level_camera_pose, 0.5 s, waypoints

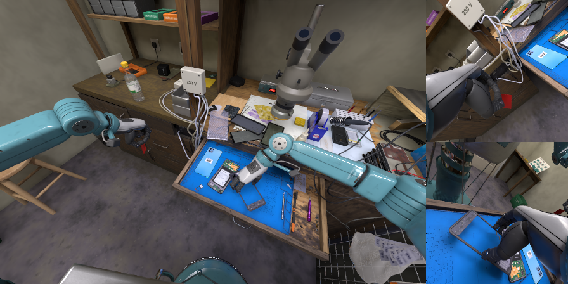R 126 534 237, -1 100 -1, -92 -1 -38, 57, tips 15 6 125, 21 77 125, 5 80 125. L -264 410 355, -1 100 0, -42 0 -91, 0, tips 17 -40 106, 19 -51 109, 7 -45 63. Base. Camera 585, 0 75 66, 100 0 0
R531633309499600499408499462057t500500500i500500500m500500500 L434602339499600500458500409000t500500500i500500500m500500500 B500500500

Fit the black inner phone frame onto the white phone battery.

R522632321499600500400499510042t501514499i500490498m500496499 Lt503485494i506520476
